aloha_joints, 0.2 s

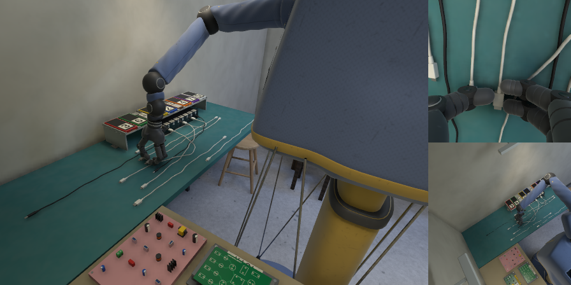R joints 85 18 -121 103 -51 -18 -9, 660 25 5, 11 12 -99, -99 1 -11, 9, tips 0 -19 159, 15 10 160, -15 16 160. Torso joints 850. Base. Camera -7 686 629, 40 -77 -49, -87 -49 5
[1.476, 0.319, -2.120, 1.799, -0.884, -0.310, -0.162, 0.06, 0.000, -0.019, 0.159, 0.015, 0.010, 0.160, -0.015, 0.016, 0.160, 0.850, 0.000, 0.000, 0.000]

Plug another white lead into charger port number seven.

[1.474, 0.321, -2.121, 1.798, -0.877, -0.316, -0.168, 0.05, 0.000, -0.019, 0.159, 0.015, 0.005, 0.160, -0.015, 0.016, 0.160, 0.850, 0.000, 0.000, 0.000]
